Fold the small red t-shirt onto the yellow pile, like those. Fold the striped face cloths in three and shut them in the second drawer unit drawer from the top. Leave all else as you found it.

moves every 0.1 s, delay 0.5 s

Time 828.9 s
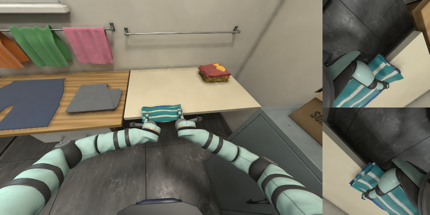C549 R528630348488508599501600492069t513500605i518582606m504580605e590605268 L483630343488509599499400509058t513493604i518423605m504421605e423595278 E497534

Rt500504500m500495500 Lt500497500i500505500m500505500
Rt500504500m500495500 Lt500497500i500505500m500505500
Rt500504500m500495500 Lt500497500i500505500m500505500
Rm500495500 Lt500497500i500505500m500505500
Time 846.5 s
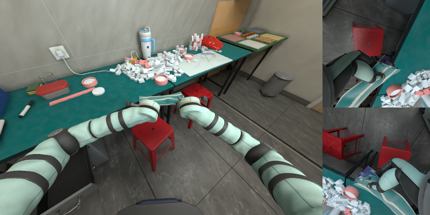C549 R527606354488514598502599486005t512523605i518540605m503541606e586597279 L482606350488514598499401514005t515473605i519456605m508456606e422585282 E497534

B500499525
B500500521
B500500517
B500500513
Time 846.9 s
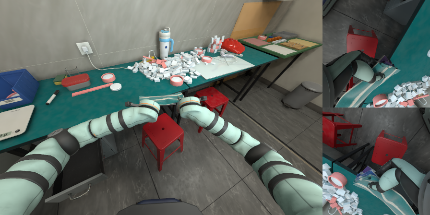C549 R527606354488514598502599486005t512523605i518540605m503541606e587597279 L482606350488514598499401514005t515473605i519456605m508456606e423585283 E497534

B500500509
B500500505
hold
hold
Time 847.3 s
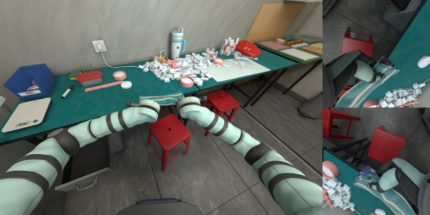C549 R527606354488514598501599486005t512523605i518540605m503541606e587597278 L482606350488514598499401514005t515473605i519456605m508456606e423585283 E497534

hold
R497498494500501500500 L497498495500501500500
R494498489500502500500 L493498492
R490499484500502500500 L489499488500502500500
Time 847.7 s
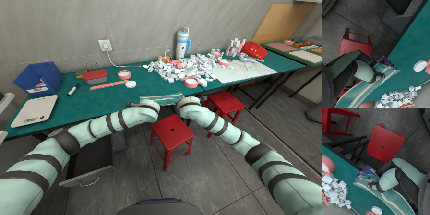C549 R527606354488514598502599486005t512523605i518540605m503541606e588597278 L482606350488514598499401514005t515473605i519456605m508456606e424585284 E497534

R487499480500503500500 L487500485500503500500
R486500478499504500500 L486500484500504500500
R486501478499504500500 L486500485499504500500
R486501478500504500500 L486501486499503500500
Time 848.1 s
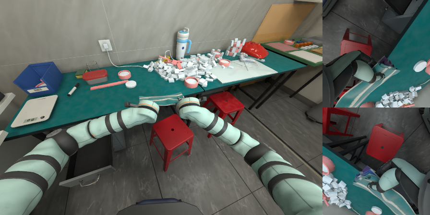C549 R526606352489514598501599486005t512523605i518540605m503541606e586598277 L481606348489514598499401514005t514473605i519456605m508456606e422585283 E497534

R486502479500504500500 L486502486499503500500
R487503479499504500500 L486503486500504500500
R486503479499504500500 L485504486500504500500
R486504480500505500500 L485504486499504500500
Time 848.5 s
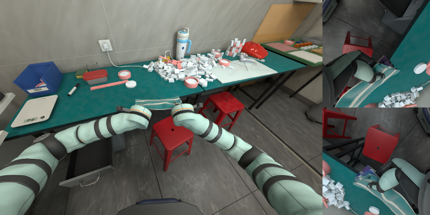C549 R520607343494515599501599485005t512523605i518540605m503541606e581602276 L475606342495514599499401514005t515473605i519456605m508456606e413586279 E497534

R486505480500505500500 L486505487499504501500
R486506480499505499500 L486506488500504500500
R485507481499505500500 L486506489499505500500
R485508482500505500500 L485507490499505500500
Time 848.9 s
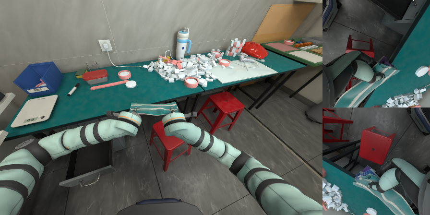C549 R514608334500516599500599484005t512523605i518540605m503541606e573608273 L469608336501515599500401515005t515473605i519456605m508456606e404586274 E497534

R485508483500505500500 L485508490500505500500
R484510485499505500500 L485510491499505500500
R483511486499505500500 L485511493499505501500
R485513487499505500500 L486513494499505501500
